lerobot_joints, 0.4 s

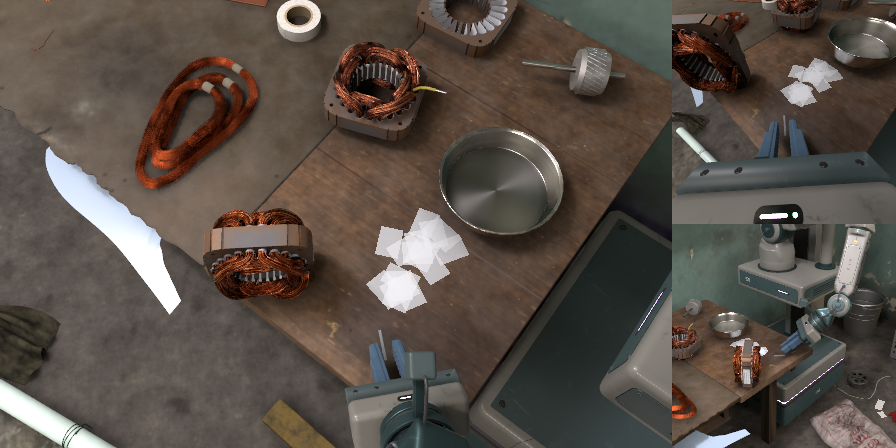R joints -92 61 -30 111 -31 38 -38, 359 307 33, 57 -51 -65, -66 -75 0, 14. Torso joints 295. Camera 276 497 782, 27 -34 -90, -78 -62 0
{"j1.pos": -92.0, "j2.pos": 61.1, "j3.pos": -29.7, "j4.pos": 110.9, "j5.pos": -31.2, "j6.pos": 38.2, "j7.pos": -37.9, "grip.pos": 13, "t1.pos": 294.6}

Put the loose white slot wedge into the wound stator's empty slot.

{"j1.pos": -95.1, "j2.pos": 65.9, "j3.pos": -31.0, "j4.pos": 107.6, "j5.pos": -31.5, "j6.pos": 44.0, "j7.pos": -35.2, "grip.pos": 13, "t1.pos": 294.6}
